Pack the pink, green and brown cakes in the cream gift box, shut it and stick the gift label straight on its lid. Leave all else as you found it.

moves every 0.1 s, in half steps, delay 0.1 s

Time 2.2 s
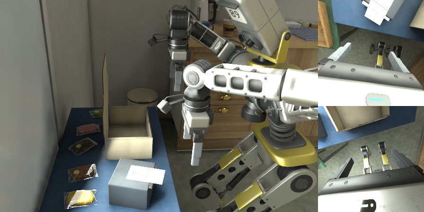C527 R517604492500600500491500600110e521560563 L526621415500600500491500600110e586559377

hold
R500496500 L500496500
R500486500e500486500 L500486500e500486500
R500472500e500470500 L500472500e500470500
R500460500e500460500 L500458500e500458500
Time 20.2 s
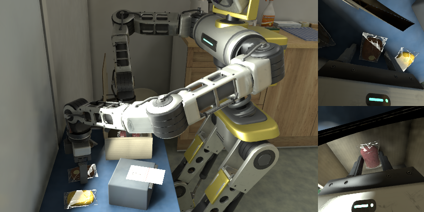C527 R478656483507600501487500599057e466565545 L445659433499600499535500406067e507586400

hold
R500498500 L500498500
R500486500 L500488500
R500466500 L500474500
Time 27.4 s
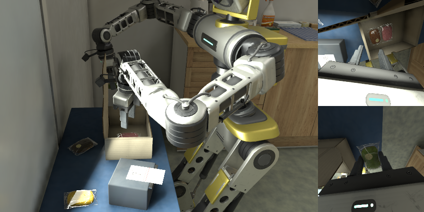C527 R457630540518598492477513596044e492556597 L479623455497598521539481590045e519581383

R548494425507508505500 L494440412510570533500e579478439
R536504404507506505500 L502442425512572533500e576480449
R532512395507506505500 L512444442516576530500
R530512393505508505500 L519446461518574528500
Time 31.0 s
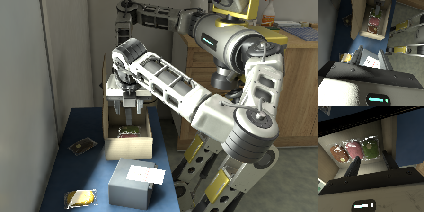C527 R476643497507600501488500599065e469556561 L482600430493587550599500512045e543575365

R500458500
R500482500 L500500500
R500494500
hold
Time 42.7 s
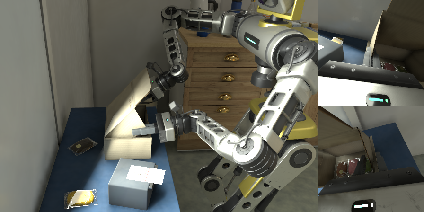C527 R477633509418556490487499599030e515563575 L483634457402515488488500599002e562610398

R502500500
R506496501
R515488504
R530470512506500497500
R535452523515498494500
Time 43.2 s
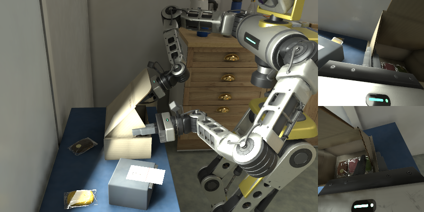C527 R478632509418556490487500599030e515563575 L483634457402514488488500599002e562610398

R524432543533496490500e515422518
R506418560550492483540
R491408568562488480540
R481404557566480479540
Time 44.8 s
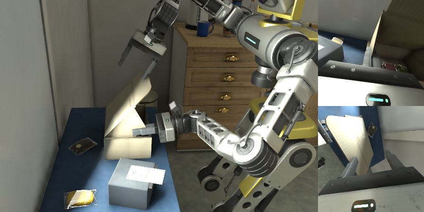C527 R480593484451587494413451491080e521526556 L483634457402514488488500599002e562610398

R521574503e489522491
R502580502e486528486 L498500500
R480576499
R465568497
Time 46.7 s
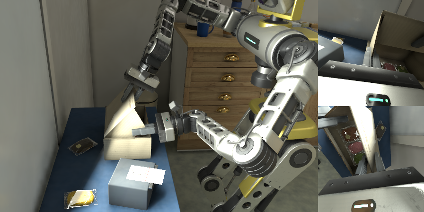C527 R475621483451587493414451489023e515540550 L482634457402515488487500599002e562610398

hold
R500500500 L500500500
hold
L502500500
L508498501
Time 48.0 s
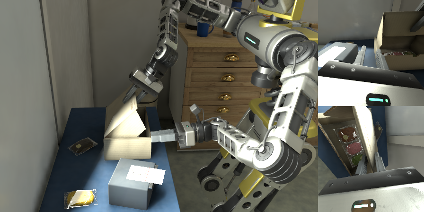C527 R476623483439579492422438489023e515540548 L499634447401511493497532595030e572604385

R516536502494500533500e488554483 L534514405411526502500e567426443
R516532502497500523500e489552491 L541512412411524502500e568428452
R518526502499500508537 L543510417413524502500
R523520503502498486500 L544508421418522503500
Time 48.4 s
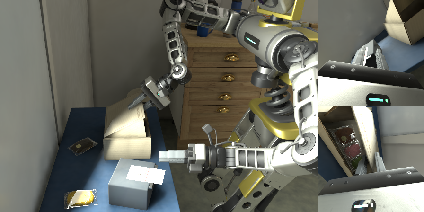C527 R480629483423563490438422492023e513549544 L506637426400508506510583555030e586587372

R523512505506500467500 L539508430426520502500
R521508505507500451500 L528506452448514501500
R521506505508500440500 L516504472470508500500
R519506504510500438497 L507502489486504502500
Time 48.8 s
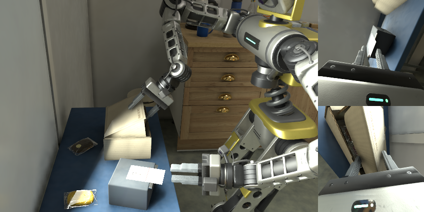C527 R484632484437577492423437489061e513548547 L514638411402512515513599504030e599577368

R516510502508500440496
R516518502507500449500
R514524502507500459503
R510530503504500471500
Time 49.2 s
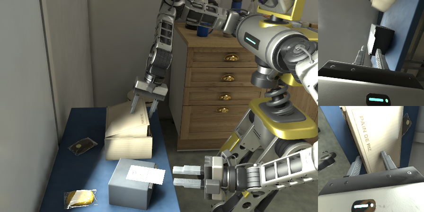C527 R488633484474596496404473487057e512549551 L515639410402512517512599497030e600576368

R506530501502500484500
R504528501503500492500e498514488
R502522502503500496500
R502516502501500496500
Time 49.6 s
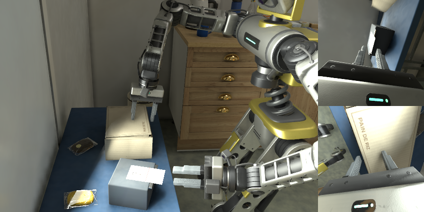C527 R489638485488599498402488486060e511554550 L515639410402512516512599498030e600576368

hold
hold
L492502501
L480504503
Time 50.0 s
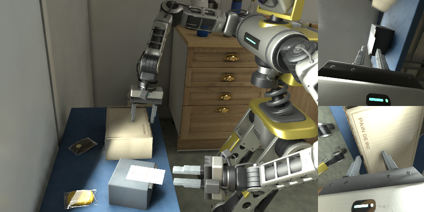C527 R489640485489599498402489486060e511555549 L515639410402512516512599498030e600576368

L466506505
L456508506
L456508506
L465504507
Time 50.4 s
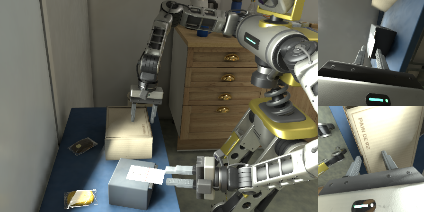C527 R489640485489599498402489486060e511555549 L509640411402512516512599498030e595579368

L480502503
L492500501500500498470
hold
hold
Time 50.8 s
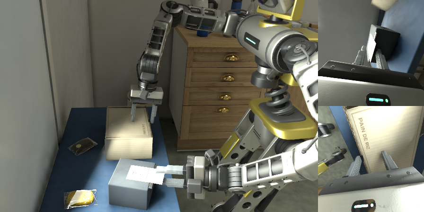C527 R489640485489599498402489486060e511555549 L504640412402512516512599498025e592580369

hold
hold
R502496502 L508496499
R498482500502500500460 L516492498
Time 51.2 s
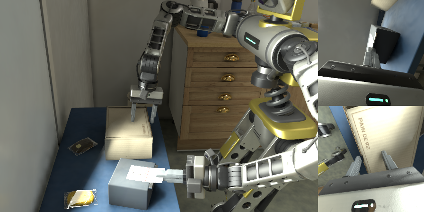C527 R489640485489599498402489486060e511555549 L504640412402513516512599498000e592580369

R482466498500500502460 L525482503
R463458495501500504460 L526470515
R436462492499500508473 L513458537
R420468489499500510500 L498452559500498502500
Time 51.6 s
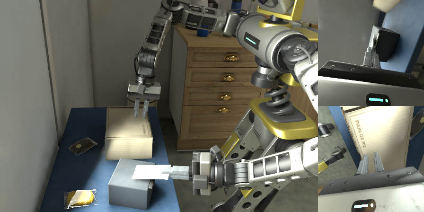C527 R486634484488599498402488486018e512553549 L508636413402513516512599498000e597577368

R416476489499500510500e500504474 L481458581500494502500e455522508
R424480490497500510500e502504471 L469472597500490500500e420542521
R445486493 L458488609500488500500e394564537
R469492496499500504500 L455500613500486500500e385580558
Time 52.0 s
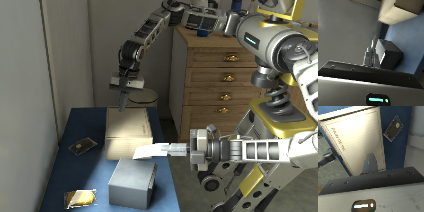C527 R469628482481598497403481486000e512553545 L505628429401512512512599499000e588581370

R488498498 L455502615500484500500e384582580
R496500501500500502500 L455502615500484500500e392578597
L455502617500484500500e402572612
L455502617500484500500e416564622
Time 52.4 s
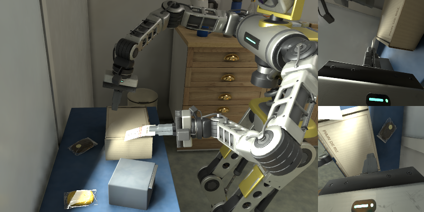C527 R465627482480598497403479487000e512554543 L495628453401512501512599500000e564598386

L457500613500484500500e430550626
L460500604502486500500e446538622
L471500581502490500500
L483500553500494500500
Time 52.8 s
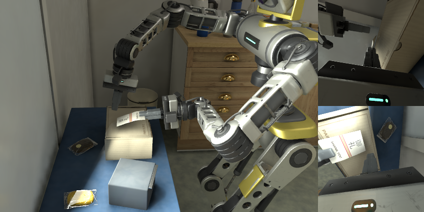C527 R465627482479598497403479487000e512554543 L486628477401512489512599501000e549609413

L493498523
L499500506
L500500500
hold
L500500500
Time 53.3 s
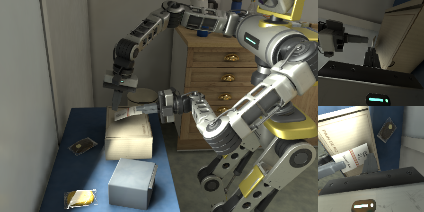C527 R465627482479598497403479487000e512554543 L484628484402512486512599502000e547611421

L498506500
R500502500 L498512500500498500500
R500510500 L498520500
R500520498 L496524501
R498534498 L496520501
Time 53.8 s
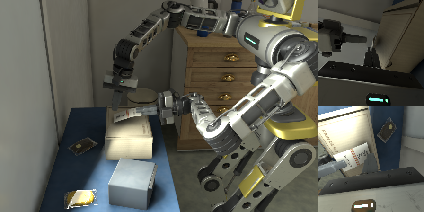C527 R465627482479598497403479487000e512554543 L484631484402512486512599502000e547612422

R498546500 L498512500
R498544500 L500506500
R498532498 L500502500500498500500
R500518500
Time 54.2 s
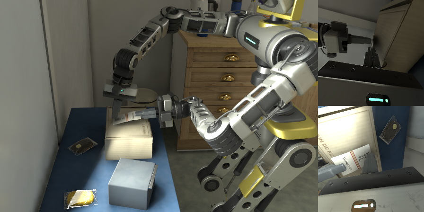C527 R464636482479598497403479487000e512560542 L483634484402512486512599502000e548613422

R502510500
R500508502
L502498502500500500514
hold
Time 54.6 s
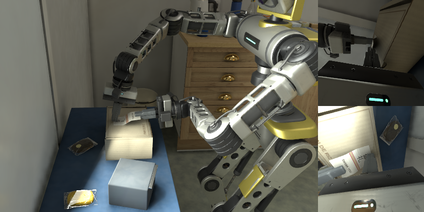C527 R464638481479598497403479487000e512561541 L483634484402512485512599502000e548613423

hold
hold
hold
L506500501
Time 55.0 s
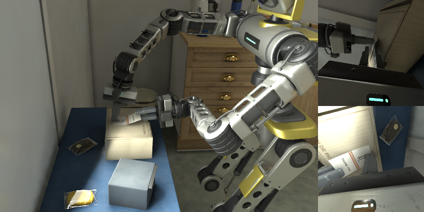C527 R464638481479598497403479487000e512561541 L483634484402512485512599502014e548613423

L516500502
L537498505
L554498509e508508501
L558510508
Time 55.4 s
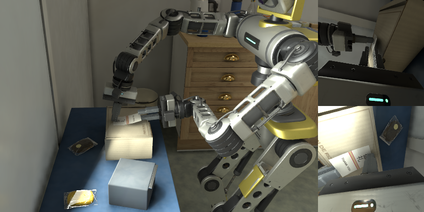C527 R464638481479598497403479487000e512561541 L487633485402512485512599502014e549614423

L549524507500502500500
L529540504
R500508500 L510556501
L498554500
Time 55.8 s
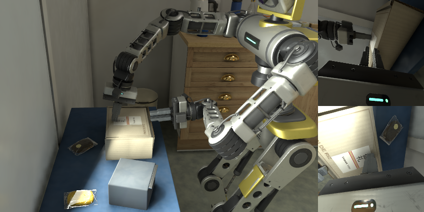C527 R464638482479598497403479487000e512561541 L497636486402510485510599502014e552617423

L486524498500502498500
R504508501 L490512497
R512508502 L494506497
R529508504
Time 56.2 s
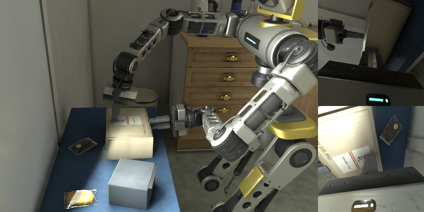C527 R464638482479598497403478487000e512561541 L496643486402512486512599501015e554619424

R541510505e500482516
R547510508
R553510507
R554510509
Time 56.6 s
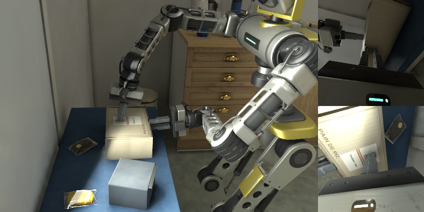C527 R470638482478597497404477487000e511557545 L496644486402512486512599501014e554619424

R556508509
R553508507
R549508507
R537508507
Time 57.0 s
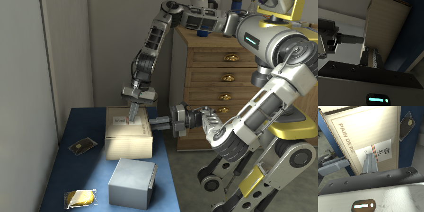C527 R480638484478597497404477487000e511554548 L496644486402512486512599501014e554619424

R527508504
hold
hold
hold
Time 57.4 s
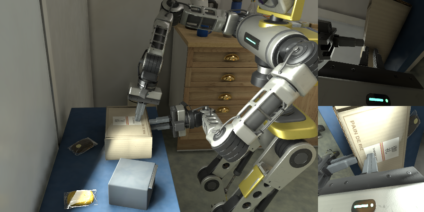C527 R485638484478597497403478487000e512553549 L496644486402512486512599501014e554619424

hold
R506494501e502488498 L508494501502502498500
R506480503502500498540 L521486505501504492540
R493450509500500500540 L542468509501512480540e495486475
R480428519500500500540 L556454511502518469540e493480465
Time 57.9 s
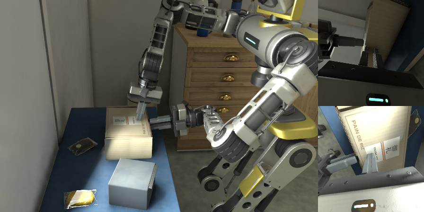C527 R486637485479598497403479487000e512551549 L498643486402515488515599502029e554618422

R462414535500500500540 L550458509502516471516e496482470
R454414545500500498540 L531470506501512480500e498488482
R459434540500500498531 L514486502501506490500e497494490
R471458526
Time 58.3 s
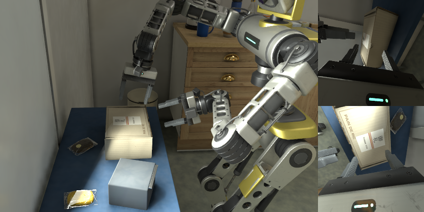C527 R479620491479598497403479487080e514544557 L507634488406533499533594500070e553615416

R485480512
hold
hold
hold
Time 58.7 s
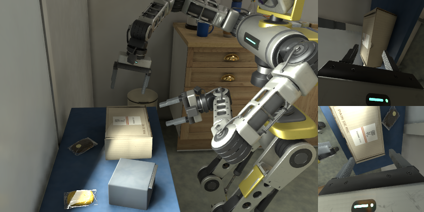C527 R475614495480598497403479486100e515542560 L508634488406535500535594500070e552615416

hold
hold
R502502500
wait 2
R500502500
hold
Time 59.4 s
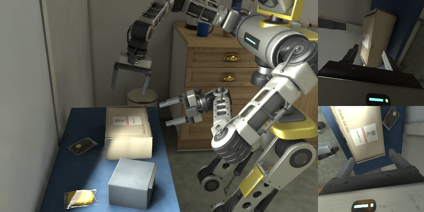C527 R475614495480598497403479486100e515542560 L508634488406535500535594500070e552615416

hold
hold
hold
hold
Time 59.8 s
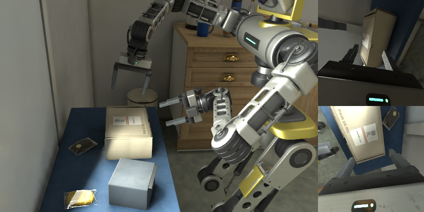C527 R475615495480598497403479486100e515542560 L508634488406535500535594500070e552615416

hold
hold
hold
hold
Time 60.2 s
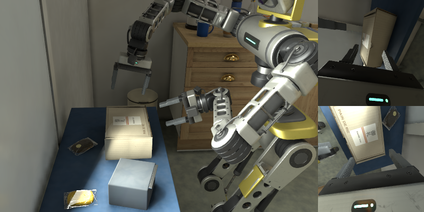C527 R475615495480598497403479486100e515542560 L508634488406535500535594500070e552615416

done
